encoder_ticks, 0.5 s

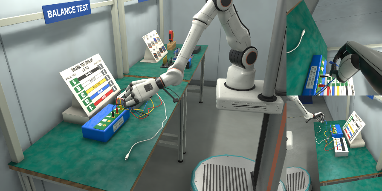R joints -38 26 124 30 -45 -49, 631 351 182, 74 -16 -65, 40 89 24, 0, tips 25 53 154, 26 78 157, 9 65 88, -14 61 79, -31 59 72. Torso joints 582. Base. Camera 229 1411 756, 26 -87 -42, -96 -26 -5
1616,2343,3460,2386,1533,1491,0,25,53,154,26,78,157,9,65,88,-14,61,79,-31,59,72,582,0,0,2048

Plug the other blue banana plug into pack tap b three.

1618,2431,3371,2464,1419,1204,0,26,64,150,28,68,151,9,64,89,-14,61,79,-31,59,72,582,0,0,2048
